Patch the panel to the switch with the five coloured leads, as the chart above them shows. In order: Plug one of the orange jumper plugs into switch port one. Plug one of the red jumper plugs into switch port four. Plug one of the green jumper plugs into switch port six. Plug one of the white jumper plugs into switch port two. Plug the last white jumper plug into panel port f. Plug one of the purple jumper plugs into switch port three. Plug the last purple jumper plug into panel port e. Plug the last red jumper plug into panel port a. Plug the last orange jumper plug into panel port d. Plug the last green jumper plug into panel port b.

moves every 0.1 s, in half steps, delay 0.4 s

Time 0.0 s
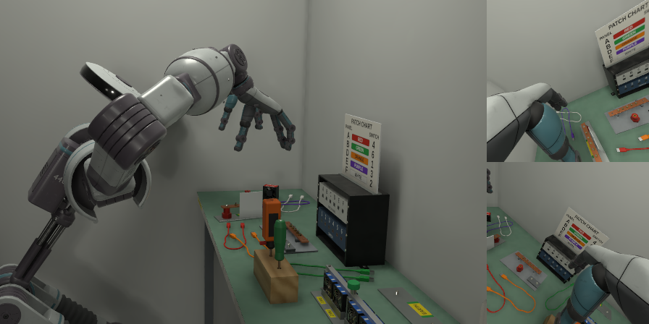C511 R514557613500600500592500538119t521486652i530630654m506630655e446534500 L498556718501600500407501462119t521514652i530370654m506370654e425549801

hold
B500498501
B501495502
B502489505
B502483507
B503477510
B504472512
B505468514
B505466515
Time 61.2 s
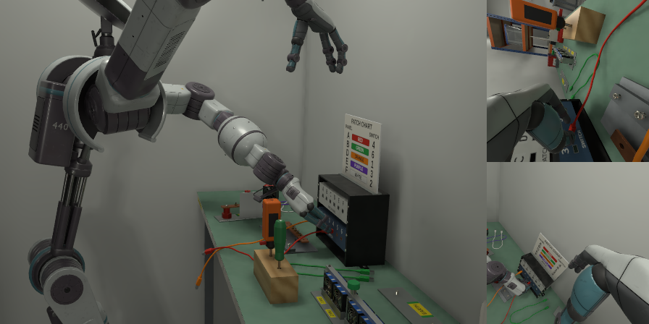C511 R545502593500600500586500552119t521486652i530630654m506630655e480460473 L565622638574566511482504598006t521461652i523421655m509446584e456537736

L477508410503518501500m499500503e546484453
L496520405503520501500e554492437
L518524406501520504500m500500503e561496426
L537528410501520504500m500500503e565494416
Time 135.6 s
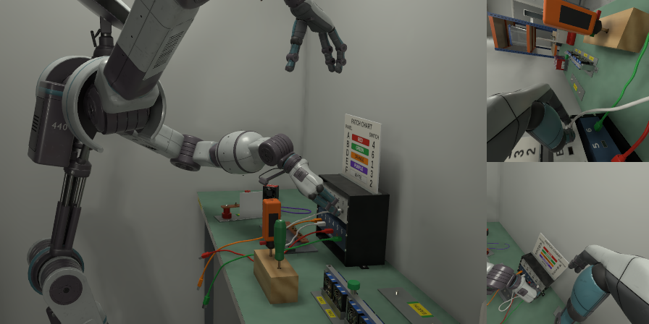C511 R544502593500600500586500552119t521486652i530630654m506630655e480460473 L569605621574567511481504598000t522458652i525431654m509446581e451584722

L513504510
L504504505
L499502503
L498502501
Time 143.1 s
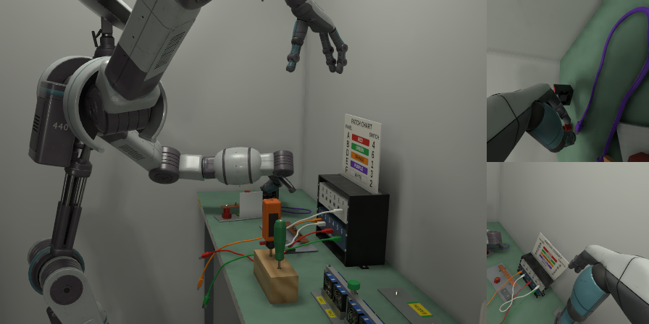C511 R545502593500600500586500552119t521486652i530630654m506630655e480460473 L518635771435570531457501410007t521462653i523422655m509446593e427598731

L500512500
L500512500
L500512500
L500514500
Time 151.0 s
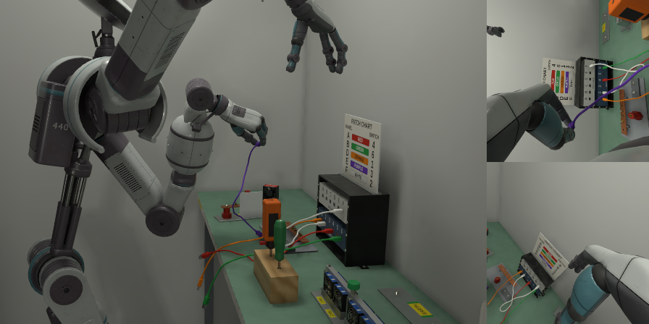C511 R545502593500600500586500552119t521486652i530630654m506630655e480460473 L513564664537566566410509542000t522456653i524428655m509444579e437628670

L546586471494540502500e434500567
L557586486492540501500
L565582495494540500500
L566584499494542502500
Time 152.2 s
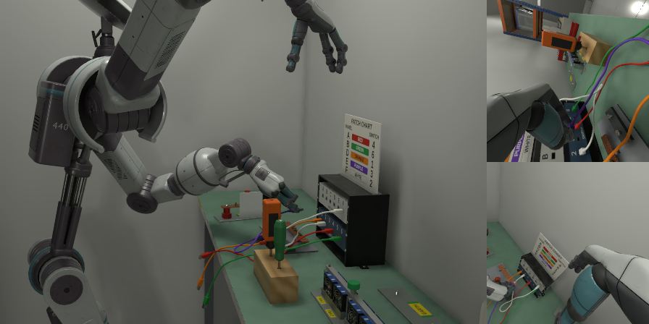C511 R545502594500600500586500552119t521486652i530630654m506630655e480460473 L543612644570569520464510593000t522456653i524428655m509444579e412621714

L536524509498504501500
L524520506
L512512504t505479492i504521492m500500499
Lt504486495i502514495
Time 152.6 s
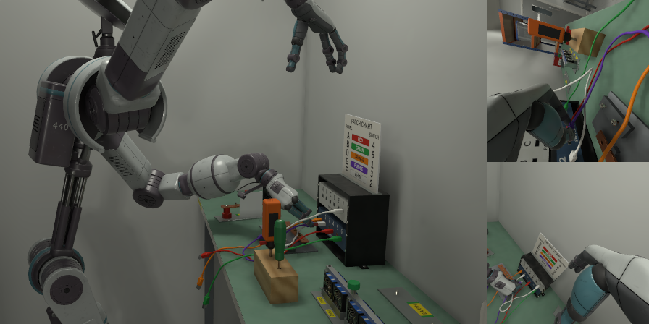C511 R545502593500600500586500552119t521486652i530630654m506630655e480460473 L554622645571569510476511596000t522456653i524428655m509444579e417617717

Lt504487496i502512496
hold
hold
hold
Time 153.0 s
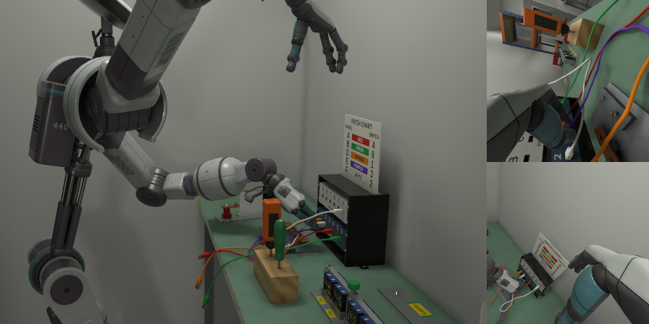C511 R545502593500600500586500552119t521486652i530630654m506630655e480460473 L559626646571570509477512596000t522456653i524428655m509444578e420615717

L503498501503504501500
L507496501508510503500
L510494504510514504500
L511494506509514505500t501486496i502514495m500500501
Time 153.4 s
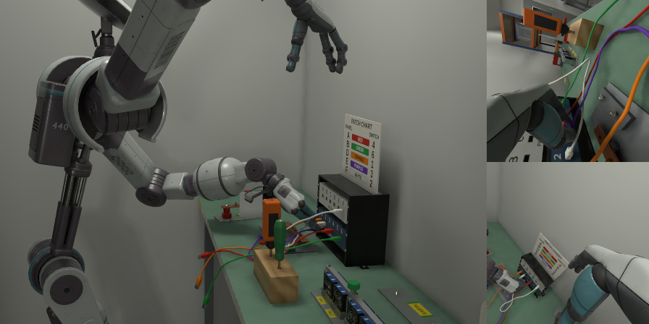C511 R545502593500600500586500552119t521486652i530630654m506630655e480460473 L559625646571570509477512596000t523456653i524427656m509444578e420615717

L510496504506508504500t501487496i502513496
L510500503
L509500501
L507500501
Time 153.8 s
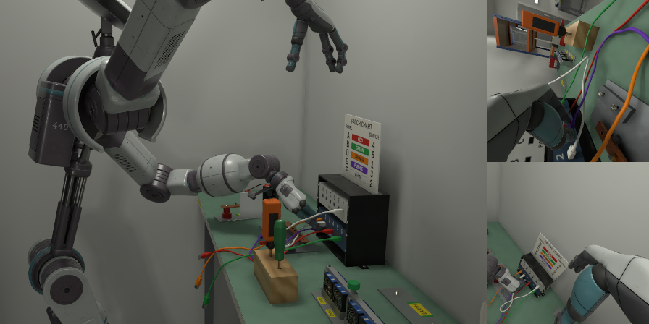C511 R545502593500600500586500552119t521486652i530630654m506630655e480460473 L560625647570571508483506598000t523456653i524427656m509444578e423612719

L509498501
L507500501
L509500501
L510500503
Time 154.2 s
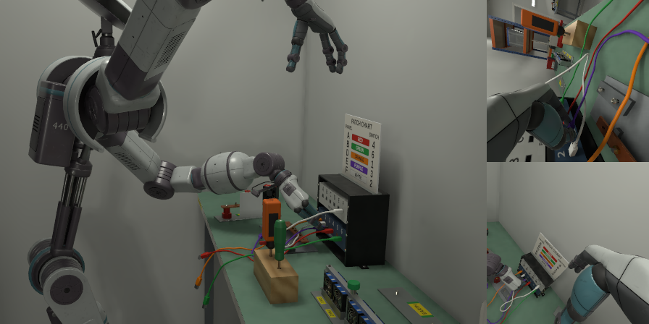C511 R545502593500600500586500552119t521486652i530630654m506630655e480460473 L562625647570571507485504599000t523456653i524427656m509444579e426609720

L510500503
L510500503t501485495i503516494
L512500504t501482494i503519493
Lt502479493i504522492
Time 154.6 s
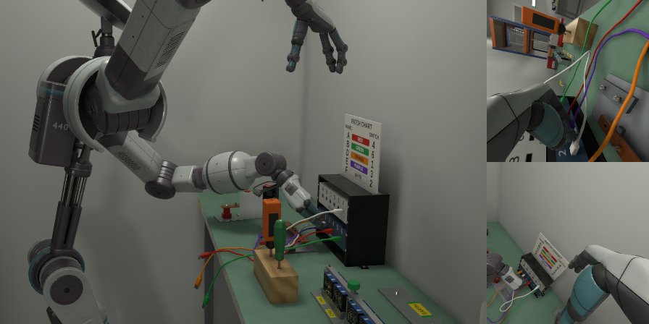C511 R545502593500600500586500552119t521486652i530630654m506630655e480460473 L563625647569572507485505599000t523456653i524427656m509444579e427609719

L508500503t502477492i504524491
Lt502474490i505527489
Lt502473489i505528488
hold
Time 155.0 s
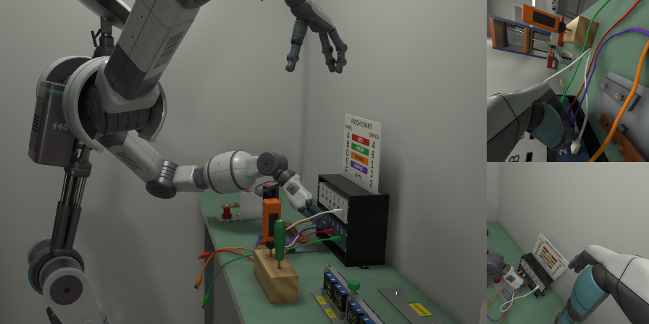C511 R545502593500600500586500552119t521486652i530630654m506630655e480460473 L565624648569572507485505599000t523456653i524427655m509444579e428609719

Lt501477491i504524490
L503502501t501490497i502510497
L500504500t500501500i500499500
L497506499501498497500
L496508500501496493500t500501500
L493508499503494490500t500501500i500500499
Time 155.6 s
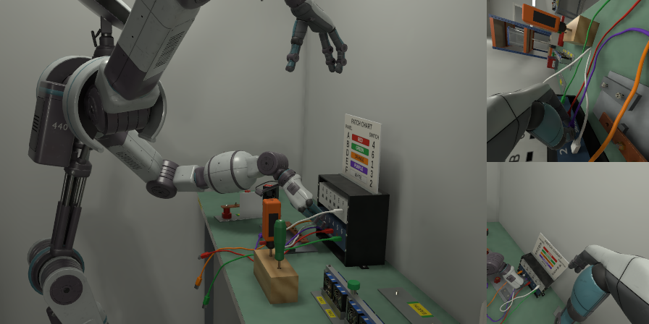C511 R545502593500600500586500552119t521486652i530630654m506630655e480460473 L565624648569572507485505599000t523455653i524427655m509444579e429608719

L491510499503494490500t501502500i500498500
L494508500501494493500t502503500
Lt502503500i500497500
Lt501504501
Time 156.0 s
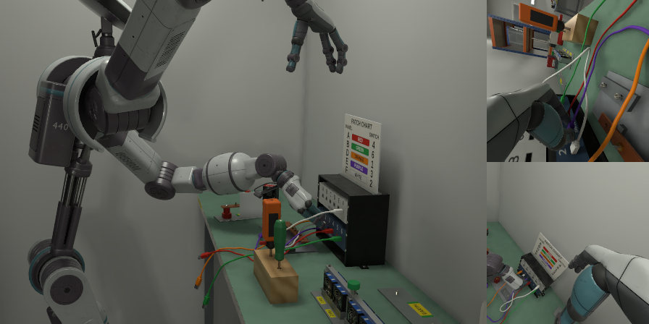C511 R545502593500600500586500552119t521486652i530630654m506630655e480460473 L564625648571569509484504599002t523457653i524425656m509444579e427609719

Li499498500
hold
Lt498503501i500501500m500502514
Lt497498501i500505500
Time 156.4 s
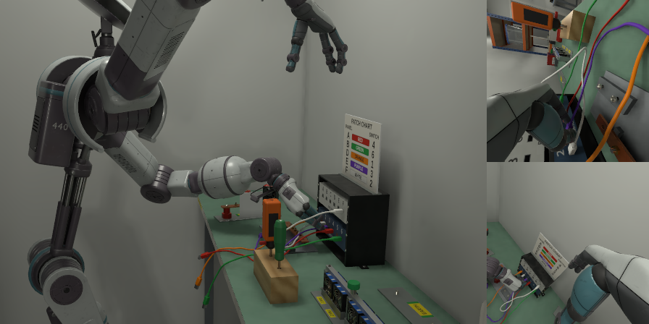C511 R545502593500600500586500552119t521486652i530630654m506630655e480460473 L563626648574566512481504598003t524458652i524424655m509444579e424613718

hold
Lt498497500i500500499
Lt500493498i502508498
Lt502478491i504524491m500500497
L500500500t504465483i507538482m500501496
